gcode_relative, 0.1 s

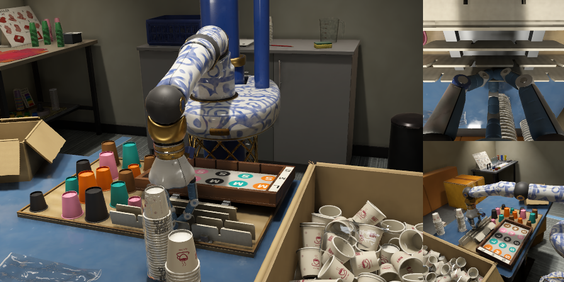R 711 8 51, -3 1 -100, 68 73 -2, 1, tips 0 -8 147, 7 3 146, -10 6 147. Base. Camera 1575 227 546, -93 -15 -34, -14 99 -4

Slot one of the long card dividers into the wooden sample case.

G91 G1 X0.0 Y0.0 Z6.3 A0.0 B0.0 C0.0 S0.0
M100 (index) 1.0 0.6 0.5
M100 (middle) -0.9 0.4 1.0
